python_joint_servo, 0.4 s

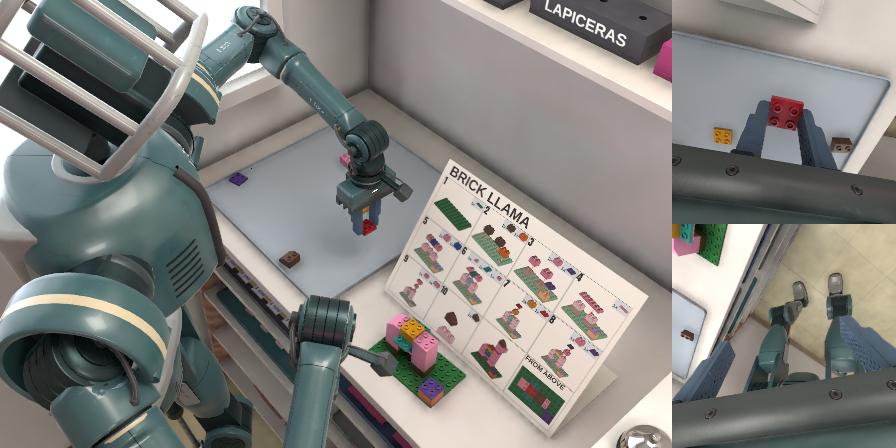R joints 50 38 -59 132 -106 97 -95, 298 -77 215, -7 26 -96, -5 -96 -26, 110. L joints 66 74 -92 114 -107 70 -7, 365 346 108, 1 1 -100, -77 -64 -1, 30. Torso joints 491. Base. Camera 347 -661 1120, -3 70 -71, 100 3 -1
right.servo_j([0.869, 0.664, -1.037, 2.306, -1.848, 1.701, -1.657])
right.gripper.move(0.110)
left.servo_j([1.151, 1.293, -1.600, 1.988, -1.874, 1.227, -0.126])
left.gripper.move(0.030)
torso.move(0.491)
base.move(0.000, 0.000, 0.000)

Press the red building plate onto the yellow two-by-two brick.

right.servo_j([0.867, 0.665, -1.037, 2.305, -1.848, 1.700, -1.659])
left.servo_j([1.187, 1.014, -1.555, 1.961, -1.885, 1.363, 0.134])
left.gripper.move(0.000)
